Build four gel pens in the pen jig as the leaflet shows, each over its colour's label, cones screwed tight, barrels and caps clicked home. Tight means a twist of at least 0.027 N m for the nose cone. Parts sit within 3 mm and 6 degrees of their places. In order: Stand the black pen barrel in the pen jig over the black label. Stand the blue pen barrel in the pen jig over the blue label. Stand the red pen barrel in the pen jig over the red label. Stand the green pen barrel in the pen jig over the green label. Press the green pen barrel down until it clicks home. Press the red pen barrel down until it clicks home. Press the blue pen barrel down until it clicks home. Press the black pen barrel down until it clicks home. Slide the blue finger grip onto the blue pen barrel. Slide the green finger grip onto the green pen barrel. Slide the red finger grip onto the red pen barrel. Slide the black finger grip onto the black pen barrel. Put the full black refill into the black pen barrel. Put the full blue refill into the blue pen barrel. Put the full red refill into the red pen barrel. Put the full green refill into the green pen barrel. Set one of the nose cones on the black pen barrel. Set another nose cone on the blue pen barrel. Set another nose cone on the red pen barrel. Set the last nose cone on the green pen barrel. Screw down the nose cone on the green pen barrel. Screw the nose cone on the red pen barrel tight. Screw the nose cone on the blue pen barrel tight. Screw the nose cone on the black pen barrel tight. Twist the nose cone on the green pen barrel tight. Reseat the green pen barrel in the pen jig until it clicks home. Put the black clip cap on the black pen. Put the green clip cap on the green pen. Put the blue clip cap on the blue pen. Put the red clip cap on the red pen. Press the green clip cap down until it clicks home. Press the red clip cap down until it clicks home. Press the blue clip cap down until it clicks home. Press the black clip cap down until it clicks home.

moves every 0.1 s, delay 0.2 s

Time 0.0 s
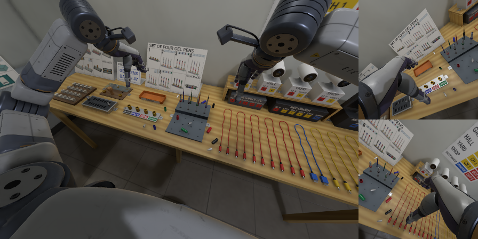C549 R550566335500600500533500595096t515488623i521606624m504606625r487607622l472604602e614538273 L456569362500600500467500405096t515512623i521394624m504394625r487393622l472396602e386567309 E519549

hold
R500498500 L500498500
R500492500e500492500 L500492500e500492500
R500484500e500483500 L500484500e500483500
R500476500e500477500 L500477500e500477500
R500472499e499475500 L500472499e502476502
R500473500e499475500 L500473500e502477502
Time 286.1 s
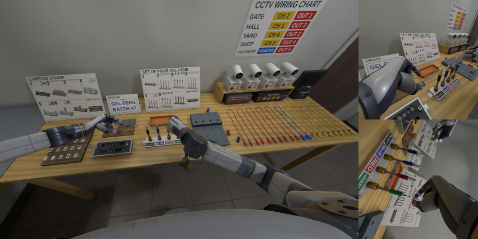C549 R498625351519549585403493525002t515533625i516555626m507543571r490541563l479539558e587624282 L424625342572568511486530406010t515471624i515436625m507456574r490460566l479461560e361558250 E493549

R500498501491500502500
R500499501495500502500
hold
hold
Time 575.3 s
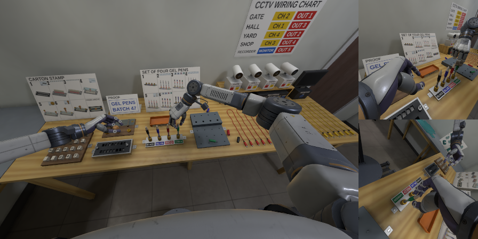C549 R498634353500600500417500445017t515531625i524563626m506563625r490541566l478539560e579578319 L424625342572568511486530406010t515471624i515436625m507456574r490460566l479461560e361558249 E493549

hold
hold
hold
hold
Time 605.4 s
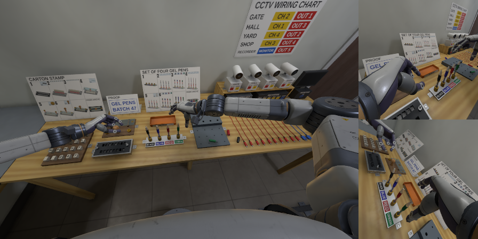C549 R499621352472596511425472560096t516490624i523604625m506602626r490540566l479539560e608568306 L424625342572568511486530406010t515471624i515436625m507456574r490460566l479461560e361558250 E493549

Ri500501500
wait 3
R499502500497502495500t500515501i500490501m500489500e493491507
R497504500495504489500t500517501i500488501m500488500
R495505501494505485500t500514501i500488500m500489500
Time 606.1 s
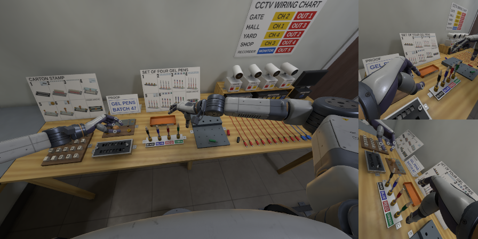C549 R499621352472596511425472560096t515488623i524606624m506606625r490540566l479539560e608568306 L424625342572568511486530406010t515471624i515436625m507456574r490460566l479461560e361558250 E493549

R496506500493505484500t499512500i500489500m500488500
R497504500494504486500t499514500i500488500m500488500
R498503500496503490500t500512500i500488500m500488500
R499502500498501495500t500510500i500488500m500488500
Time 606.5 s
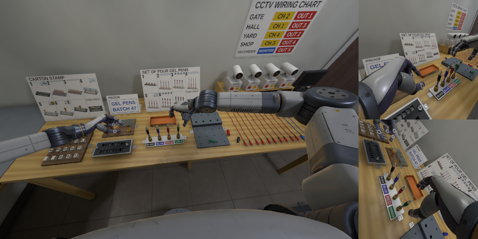C549 R499624352493600503426493567064t515509625i524587626m506588626r490540566l479539560e599562313 L424625342572568511486530406010t515471624i515436625m507456574r490460566l479461560e361558249 E493549

Rt500509500i500488500m500488500
R500500500500500499500t500499500i500499500m500498500
Rt501504499i500497499m500497499r500500499l500500499
Rt500503500i500496500m501495500r500501500l501500500
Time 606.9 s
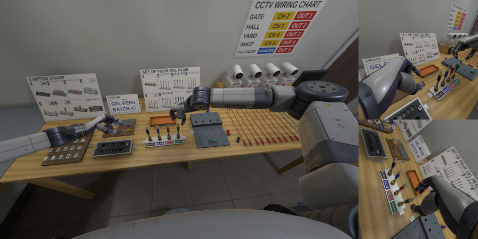C549 R499625352500600500427500568035t515522625i524572626m506573626r490540566l479539560e596561315 L424625342572568511486530406010t515471624i515436625m507456574r490460566l479461560e361558249 E493549

Rm500495500
Rt500499500i500501500m501500500r500500501
Rt500505499i500498499m500498499r500500499l500500499
Rt500500499i500499500m500499500r500499500l499500500
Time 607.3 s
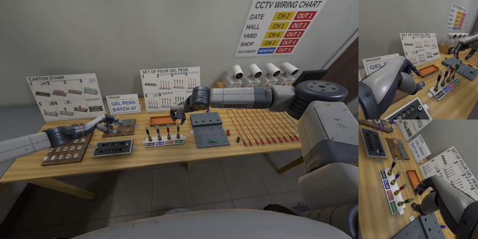C549 R499625352500600500427500568031t515524624i524570625m507570625r490540566l479539560e596561315 L424625342572568511486530406010t515471624i515436625m507456574r490460566l479461560e361558250 E493549

Rt500504500i500497500m500497500r500500499l500500499
Rt501507499i500496500m500497499r500500498l500500498
Rt501510498i499495499m500495498r500500497l501500497
Rt500497500i500501500m500501500r500500501l500500501
Rt499493501
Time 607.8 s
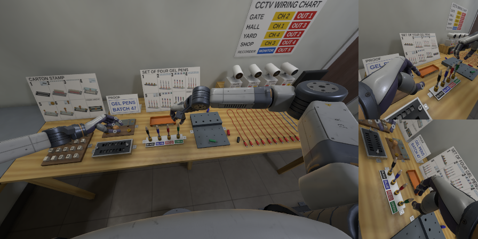C549 R499625352500600500427500568018t516532623i523565625m506565624r490540563l479539557e596561315 L424625342572568511486530406010t515471624i515436625m507456574r490460566l479461560e361558249 E493549

Rl500500502
Rm500501501r500500501
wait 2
R500508500
R500517500
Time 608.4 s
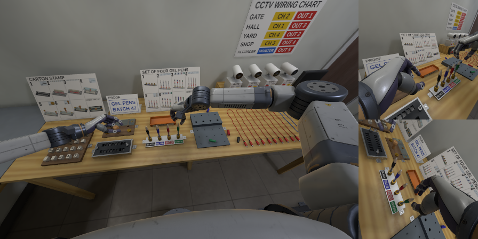C549 R499625352500600500427500568027t515526624i524567625m507568625r490540566l478539560e596561315 L424625342572568511486530406010t515471624i515436625m507456574r490460566l479461560e361558249 E493549

R500522500
R500521500
R500519500
R500516499
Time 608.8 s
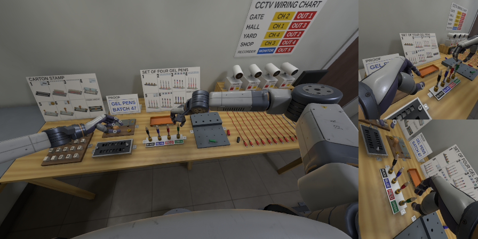C549 R499631352500600500427500568027t515526624i524567625m507568625r490540566l478539560e595565315 L424625342572568511486530406010t515471624i515436625m507456574r490460566l479461560e361558249 E493549

R500513499
R500511500
hold
hold
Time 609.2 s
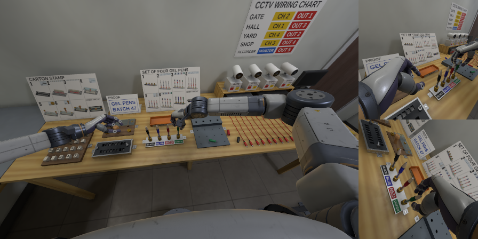C549 R499637352500600500427500568027t515526624i524567625m507568625r490540566l478539560e595569315 L424625342572568511486530406010t515471624i515436625m507456574r490460566l479461560e361558250 E493549

R500500500
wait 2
Rt500504501i500496501m500495500
hold
Rt500505500i500495500m500494500
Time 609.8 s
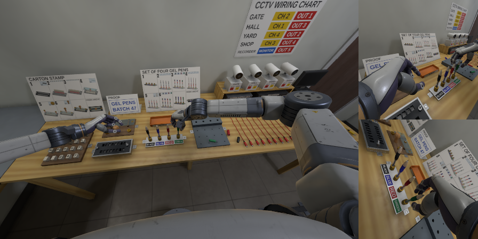C549 R499638352500600500427500568025t515526624i524567625m507567626r490540566l478539560e594569315 L424625342572568511486530406010t515471624i515436625m507456574r490460566l479461560e361558249 E493549

Rt500506500i500493500m500494500
Rt500506500i500493500m500494500
Rt500505500i500493500m500494500
Rt500506500i500493500m500494500
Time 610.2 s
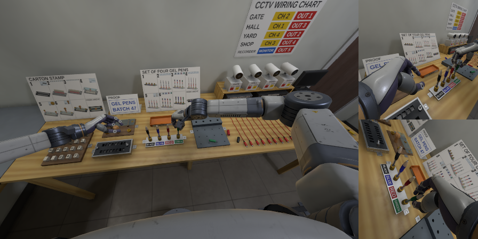C549 R499638352500600500427500568010t515533625i524559626m507559626r490540566l478539560e594569315 L424625342572568511486530406010t515471624i515436625m507456574r490460566l479461560e361558250 E493549

Rt500504499i500497499m500498499
Rt501511496i499495497m499496497r500500498l501500498
Rt502518493i498493496m499493496r500500497
Rt502519493i498492497m499492496r500500497l501500497
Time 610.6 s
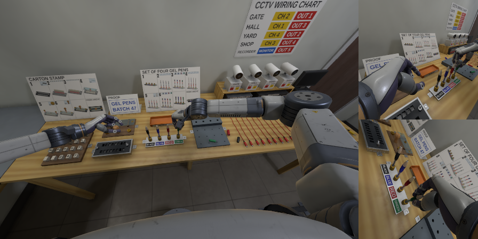C549 R499638352500600500427500568007t515534625i524555626m507557626r490540566l478539559e594569315 L424625342572568511486530406010t515471624i515436625m507456574r490460566l479461560e361558250 E493549

Rt501517494i498492497r500500497
Rr500500497l501500497
Rt501515494i497491496m500492496r500500497
Rr500500497l500500498
